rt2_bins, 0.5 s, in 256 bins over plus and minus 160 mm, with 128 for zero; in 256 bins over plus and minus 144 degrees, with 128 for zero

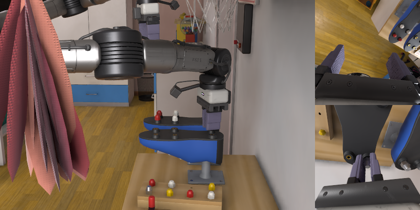R 672 -21 152, 0 0 -100, -12 99 0, 14. L 544 297 362, 5 -4 -100, 13 -99 4, 94. Camera 375 -1044 500, 14 95 -27, 99 -15 -1

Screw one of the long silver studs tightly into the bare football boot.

0 128 128 128 128 128 71 225 128 128 128 128 128 128 0
